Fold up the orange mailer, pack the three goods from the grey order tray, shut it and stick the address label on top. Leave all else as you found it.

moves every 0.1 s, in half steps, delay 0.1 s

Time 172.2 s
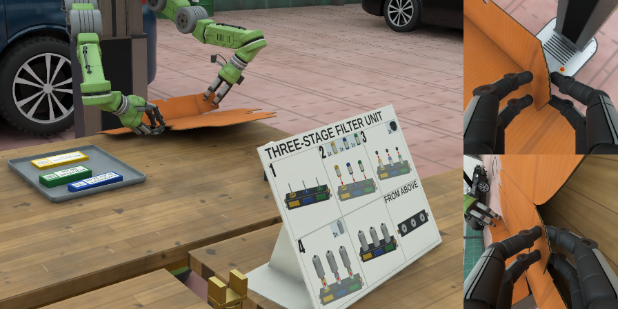C519 R450637706558553562487581443000t519496646i518509647m482507645r482494646e394569733 L490638791445583504520509598022t518519646i518481646m482481646r482519646e468576840

L545472494519464513500t500503500
R500498502 L539488493527454517500
L537496492529452515500
L535496492527452515500e545490482
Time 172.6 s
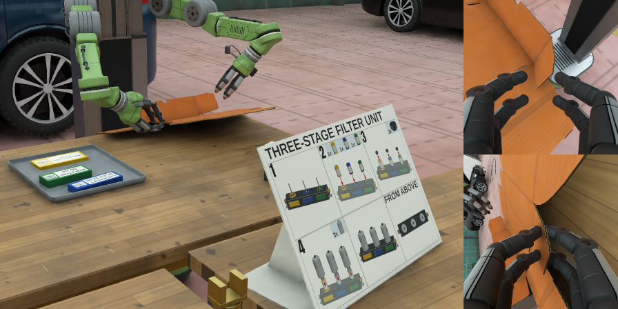C519 R449636706559554560489579440000t519496646i518509647m482507645r482494646e392571736 L499630789438578500497497600035t518525646i518474646m482475646r482526646e477569835

L534496494527450515500e542498488
L534496496527450515500e541500491
Re500500498 L534496496529450515500e539504493
L533498492529450515500
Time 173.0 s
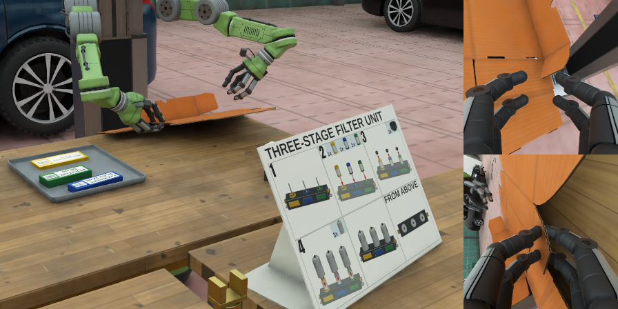C519 R449636706559554560489579440000t519496646i518509647m482507645r482494645e392571736 L507629787430571492464474590035t518525646i518474646m482475646r482526646e487567832

L532496485527450515500
L535494474527450515500
L534492461527452515500
L534492453527450515500
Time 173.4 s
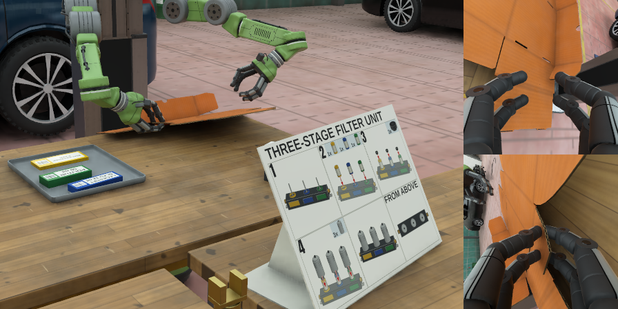C519 R449636706559554560489579440000t519496646i518509647m482507645r482494645e392571736 L514629783426565480440451563035t518525646i518474646m482475646r482526646e495567831

L535492451529450515500
L535492451529450515500
L533496450528452513500
L524524450518464509500
